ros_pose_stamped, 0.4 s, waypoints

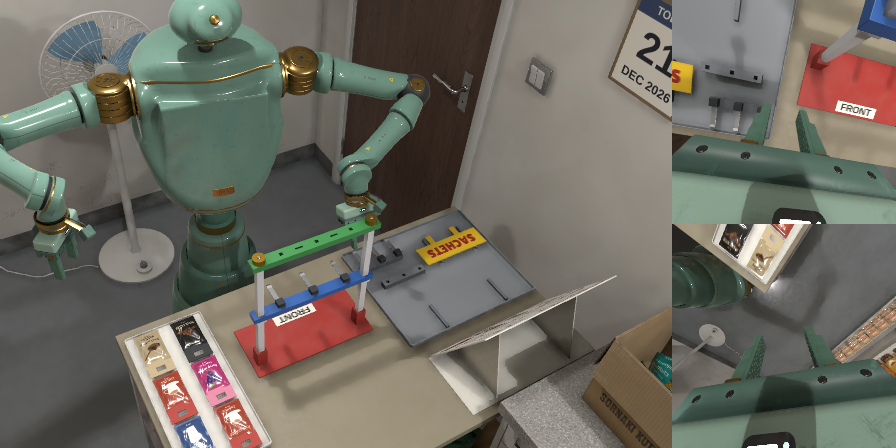R 398 -411 352, 1 0 -100, 87 -49 0, 55. L 367 322 169, 33 6 -94, 16 -99 0, 36. Base. Camera 1556 -291 1543, -65 29 -70, 35 94 7
right_pose: {position: {x: 0.3982, y: -0.4107, z: 0.3519}, orientation: {x: 0.864, y: 0.503, z: 0.004, w: 0.000}}
right_gripper: {position: 0.0550}
left_pose: {position: {x: 0.3673, y: 0.3222, z: 0.1694}, orientation: {x: -0.982, y: -0.079, z: -0.169, w: 0.015}}
left_gripper: {position: 0.0358}
base: {forward: 0.0000, left: 0.0000, turn_left: 0.000}

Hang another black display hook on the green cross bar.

right_pose: {position: {x: 0.3984, y: -0.4105, z: 0.3519}, orientation: {x: 0.864, y: 0.503, z: 0.003, w: 0.001}}
left_pose: {position: {x: 0.3343, y: 0.3611, z: 0.0666}, orientation: {x: -0.996, y: -0.085, z: -0.026, w: 0.002}}
base: {forward: 0.0000, left: -0.0002, turn_left: 0.000}
